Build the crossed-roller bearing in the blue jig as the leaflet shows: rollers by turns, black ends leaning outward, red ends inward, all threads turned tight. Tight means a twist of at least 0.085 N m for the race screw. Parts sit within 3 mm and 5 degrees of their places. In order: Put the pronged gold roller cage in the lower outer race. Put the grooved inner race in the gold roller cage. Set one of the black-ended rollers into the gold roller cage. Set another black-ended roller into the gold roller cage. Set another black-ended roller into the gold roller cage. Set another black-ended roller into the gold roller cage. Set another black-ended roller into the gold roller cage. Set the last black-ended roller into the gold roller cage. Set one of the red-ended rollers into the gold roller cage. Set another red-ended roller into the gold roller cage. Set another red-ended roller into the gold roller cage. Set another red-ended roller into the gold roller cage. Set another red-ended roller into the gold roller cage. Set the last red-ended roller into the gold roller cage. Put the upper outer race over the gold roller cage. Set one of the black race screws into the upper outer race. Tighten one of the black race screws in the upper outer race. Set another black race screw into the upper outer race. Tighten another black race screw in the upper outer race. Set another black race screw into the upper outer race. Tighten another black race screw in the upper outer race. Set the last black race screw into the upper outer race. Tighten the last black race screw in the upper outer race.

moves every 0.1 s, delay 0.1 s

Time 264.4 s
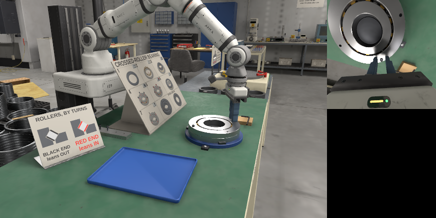C519 R564589471500600500495500600022e499475509

R500500500500451500500
R500500500500449500500
R500499500500449500500
R499500500500449500500
R499500500500449500500
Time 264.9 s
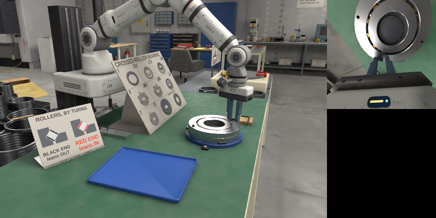C519 R564589471500600500423500564022e499475509

R500500500500449500500
R500499501500449500500
R500499501501448500500
R500499500501448500500
R500500499500449500500
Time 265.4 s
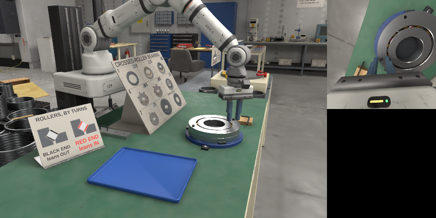C519 R564589471500600500403500475022e499475509

R500500500500449500500
R500500501500449500500
R500500500500449500500
R499500500500449499500
R499500500500449499500
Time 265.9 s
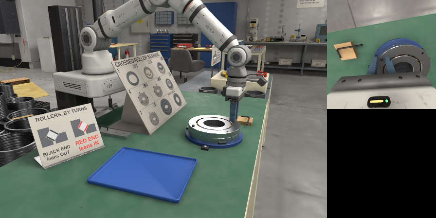C519 R564589471500600500462500408022e499475509

R500498500500452500500
R500491500500469500500
R497483500500487500500
R483482495500492500500
R467487490500489500500
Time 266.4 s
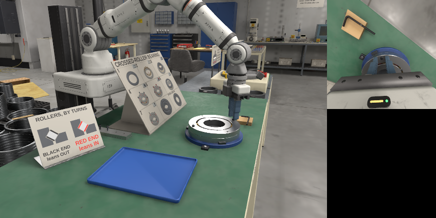C519 R564586471500600500526500403022e498472509

R455493487500485500500
R449497485500483500500
R447499485500481500500
R447500484500481500500
R447500485500481501500
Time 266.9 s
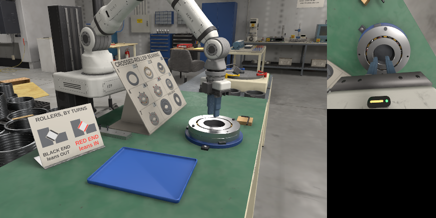C519 R541582464501600500551500414022e486460505

R448500485500481501500
R448500485500481500500
R447500484500481500500
R447499484500481500500
R447500485500481501500
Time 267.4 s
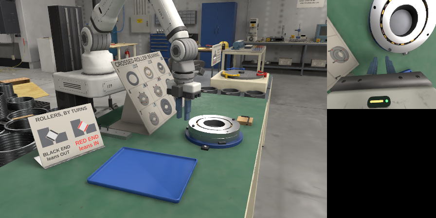C519 R514582455501600500578500437022e472452499

R447500486500481501500
R447500488500483500500
R447499495500486499500
R446500504501490500500
R447500513502494500500
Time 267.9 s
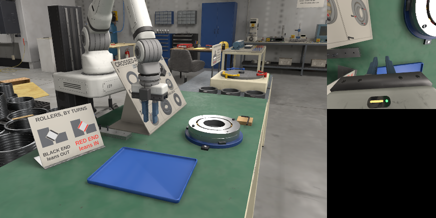C519 R485582449501600501593499464022e457446494

R449500520503498500500
R450500523503500499500
R452501524503500499500
R457504523
R464507521502500500500
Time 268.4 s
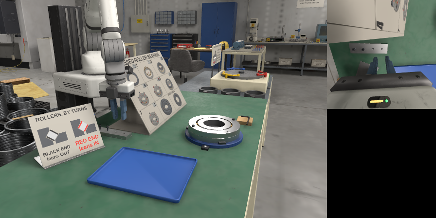C519 R458583458502600505595499469022e442440495

R474509518
R483508513
R491505507
hold
hold
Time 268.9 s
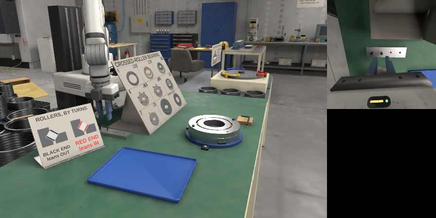C519 R446586466503600507595500469022e436439494

hold
hold
hold
hold
R502506502
R503512503
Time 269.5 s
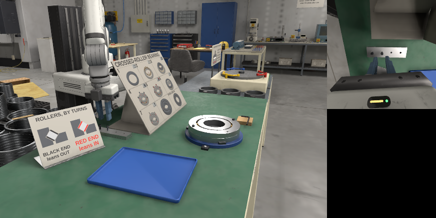C519 R446586466502600507595500469022e436440494

R503515503
R502515503
R501513502
R501510501
R500505500
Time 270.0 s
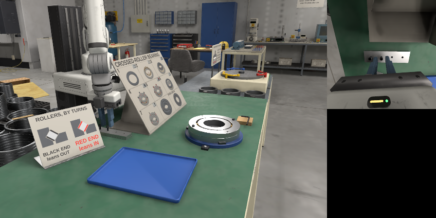C519 R447594468502600507595500469022e438444488

hold
R500500500
R500500500500500500478
hold
hold
hold
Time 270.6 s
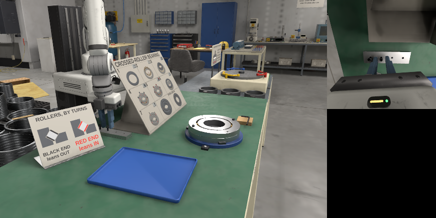C519 R447595468502600507595500469022e439446487

hold
hold
hold
hold
R500493500
R501486499
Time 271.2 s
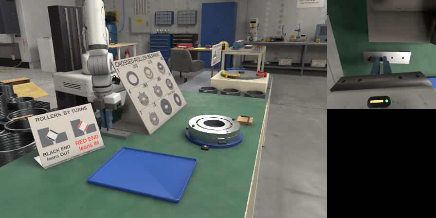C519 R447595468502600507595500469009e439446487

R502479493
R506477487
R515479482
R525483481
R537489478
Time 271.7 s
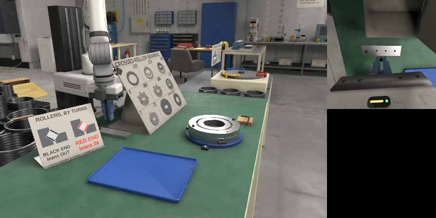C519 R451584462502600507595500469009e438440494

R546494477
R552497478500498500500
R554497480500495500500
R555498485499491499500
R556498489500486499500
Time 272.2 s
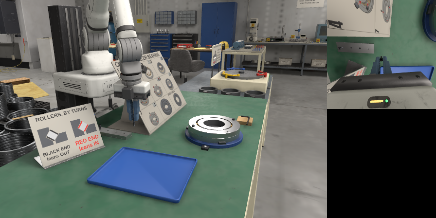C519 R477581451501600507597501474009e450444494

R557498493500483499500
R558498494500481500500
R557499494500480500500
R557499494500481499500
R557499494500481499500
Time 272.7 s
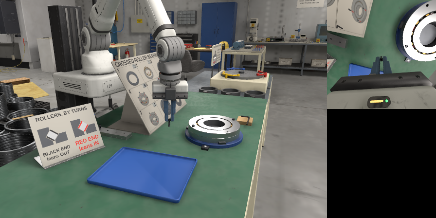C519 R507581447499600507600501506009e466452494

R557498494500481499500
R557498494500481499500
R556498494500481499500
R554498495499481499500
R550499495499483500500
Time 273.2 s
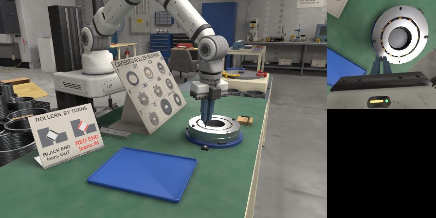C519 R537580445497600507591500540009e482466494

R539499496500487500500
R526499497500491499500
R513499499
hold
R500500500500500500500
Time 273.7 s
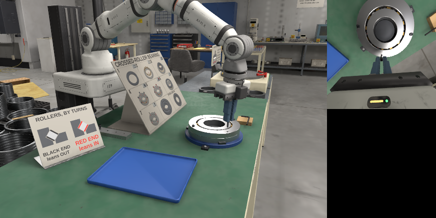C519 R553579444496600506583500556009e491479495

hold
hold
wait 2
R500504499
R500509499
R500511500
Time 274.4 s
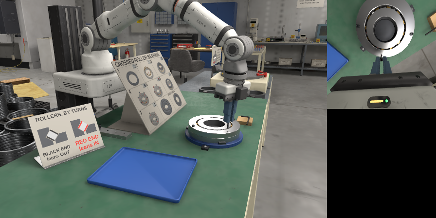C519 R553581443496600506583500556009e491479494

R500509500
R500506500
R500505500
R500504500
hold
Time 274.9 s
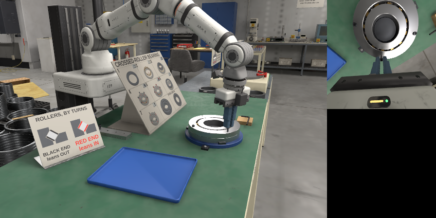C519 R553585443496600506583500556009e492482494

hold
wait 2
R499502500
R499505500
R499507500
R500506500500500500510
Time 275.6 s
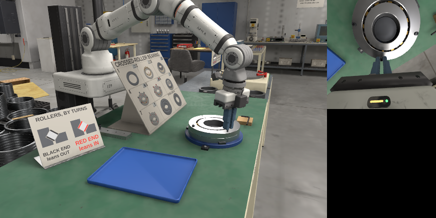C519 R552587443496600506583500556009e492483493

R500503500500500500507
R500501500
hold
hold
R500500500497500498500
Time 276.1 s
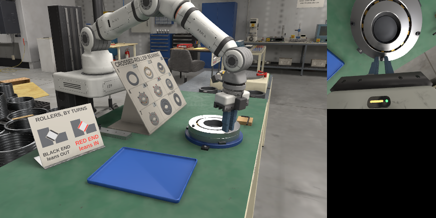C519 R552588443496600506583500556016e492484493

R500500500494500496484
R499499501495500497500
hold
R499499501500500500500
hold
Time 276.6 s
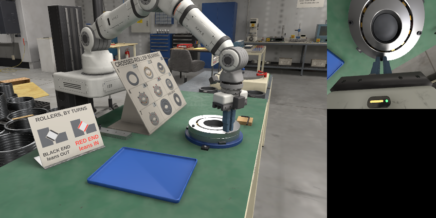C519 R553588443500600500583500556009e491480495

R499500501
R499501501500504500500
R499501501500523500500
R499501501501543500500
R499501501501554501500
R500501501501557501500
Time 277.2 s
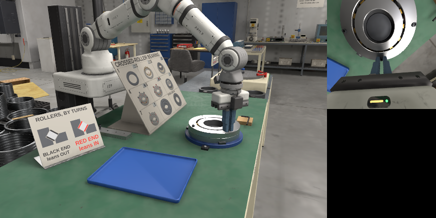C519 R553588443501600500596500527009e491480495

R500501501500557501500
R500501501500557500500
R500501501500556500500
R500501501500556500500
R501501501500557500500
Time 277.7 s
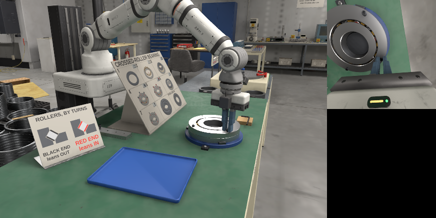C519 R552588443500600500573500432008e491480495

R501501500500557500500
R501501500500557500500
R501501500500557500500
R501501500500556500500
R501501500500556500500
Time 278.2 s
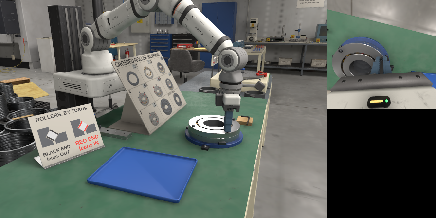C519 R552588443500600500478500402008e491480495

R501501499500557500500
R501501499500557500500
R501501499500557500500
R500501499500557500500
R500501499499557500500
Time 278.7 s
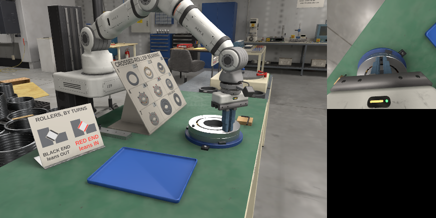C519 R552588444500600500405500468008e491480495

R500501499499556500500
R500501499500556500500
R500501499500557500500
R499501499500557501500
R499501499500557501500
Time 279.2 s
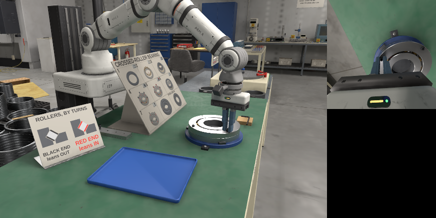C519 R553588444500600500424500565008e491480495

R499501499500557500500
R499501499500557500500
R499501500500556501500
R499501500500552501510
R499501500500534501507
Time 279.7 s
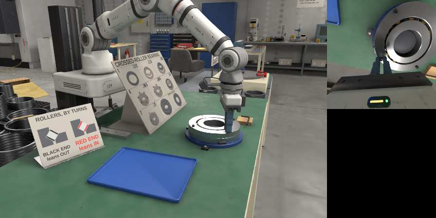C519 R553589443500600500517500599008e491480495

hold
hold
R500499500499496500500
R500499500500478500500
R500499500500457499500
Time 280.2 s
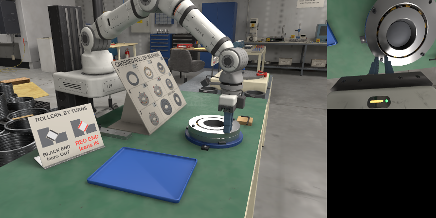C519 R552589443500600500544500590015e492480495

R500500500500447499500
R500499500500445500500
R500499500500445500500
R500500500500445500500
R499500500500445500500
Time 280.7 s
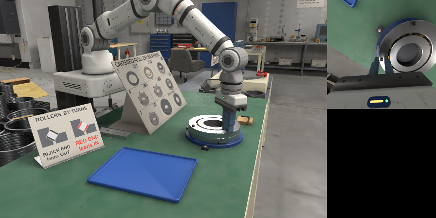C519 R553589443500600500457500590015e492480495

R499499501500444500500
R500499500500444500500
R500500500500445500500
R500500500501445500500
R500500500501445500500
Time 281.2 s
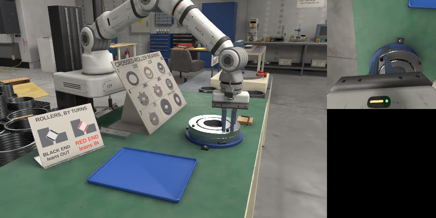C519 R552589443500600500401500512015e492480495

R500499500500445500500
R500499500500445500500
R500499500500444500500
R500500500500444499500
R500500500500445499500
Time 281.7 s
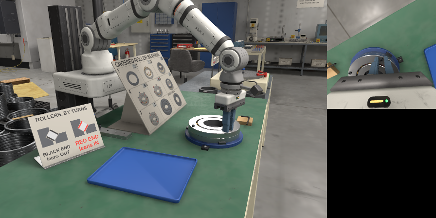C519 R553588443500600500437500422015e492480495

R499499500500445500500
R499500500500445500500
R500500501500445500500
R500500501500445500500
R500499500500445500500
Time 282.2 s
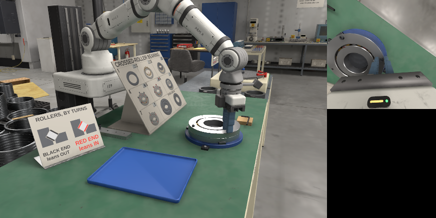C519 R552589443500600500532500405015e491480495

R500499500500445500500
R500500500500444500500
R500500500500444500500
R500500500500448499500
R500499500500467499500
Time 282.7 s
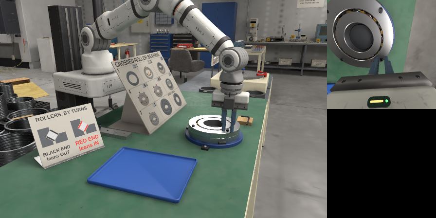C519 R553589443500600500597500476015e492480495

hold
hold
R499500500500500500485
hold
hold
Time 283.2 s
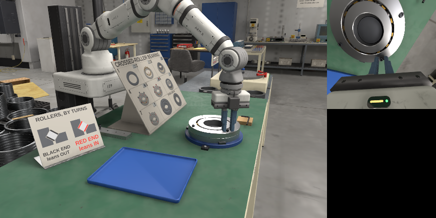C519 R553588443500600500600500506012e491480495

hold
hold
hold
R500500500500523500500
R500500500500545501500
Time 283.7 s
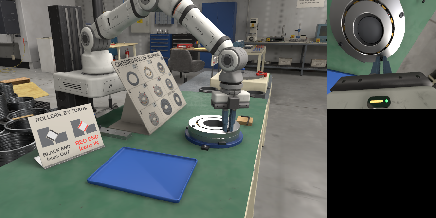C519 R552588443500600500600500506008e491480495

R500500500500554501500
R500500500500555500500
R500500500500555500500
R500500500500555500500
R500500500500555500500
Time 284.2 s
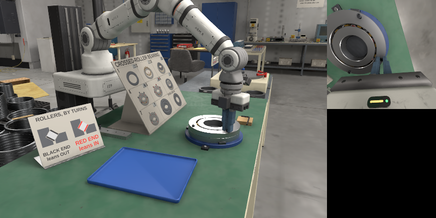C519 R552588443500600500565500424008e491480495

R500500500500556500500
R500500500500556500500
R500500500500555500500
R500500500500555500500
R500500500500555501500
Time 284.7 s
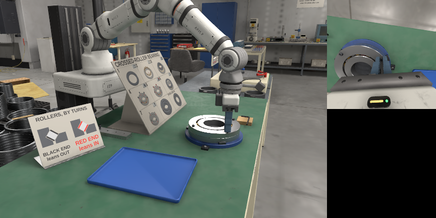C519 R552588443500600500471500404008e491480495

R500500500500555501500
R500500500500555500500
R500500500500556500500
R500500500500556500500
R500500500500555500500
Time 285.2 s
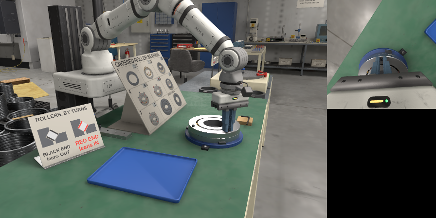C519 R552589443500600500404500474008e491480495

R500500500500555500500
R500500500500555500500
R500500500500555501500
R500500500500555501500
R500500500499556500500
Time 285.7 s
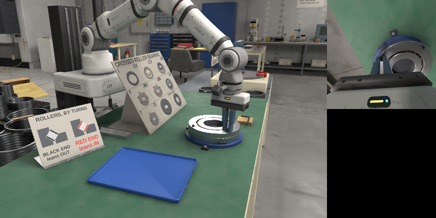C519 R553589443500600500426500567008e491480495

R500500500499556500500
R500500500500555500500
R499500500500555500500
R499500500500552500510
R499500500500533500507
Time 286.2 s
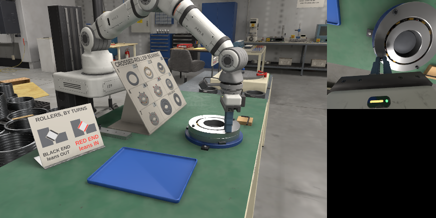C519 R553589443500600500517500598008e491480495

hold
R500499500500502500500
R500499500500497500500
R500500500500478500500
R500500500500457500500
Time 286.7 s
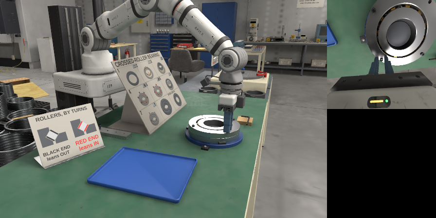C519 R552589443500600500544500590015e491480495

R500500500500446500500
R500499500500445500500
R500500500500445500500
R500500500500445500500
R500500501500444500500
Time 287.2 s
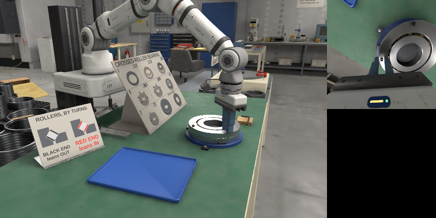C519 R552589443500600500457500590015e491480495

R500499501500444500500
R500499500500445500500
R500500500501445500500
R500500500501445500500
R500500500500445500500
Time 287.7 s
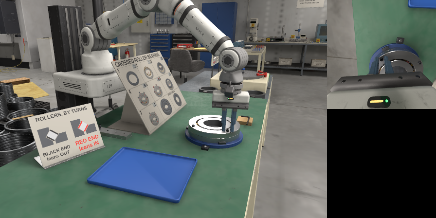C519 R553589443500600500401500512015e492480495

R500499500500445499500
R500499500500444499500
R499499500500445500500
R499500500500445500500
R500500500500445500500
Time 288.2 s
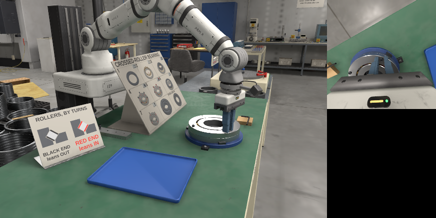C519 R552589443500600500437500423015e491480495

R500500500500445500500
R500500500500444500500
R500500500500444500500
R500500500500445500500
R500499500500445500500
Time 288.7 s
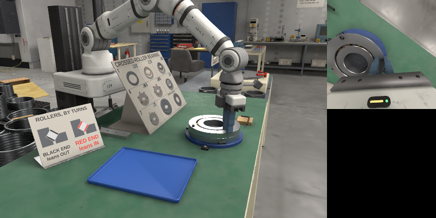C519 R553589443500600500532500405015e492481495

R500499500500445499500
R500499500500445499500
R499500500500445500500
R499500501500448500500
R500500501500467500500
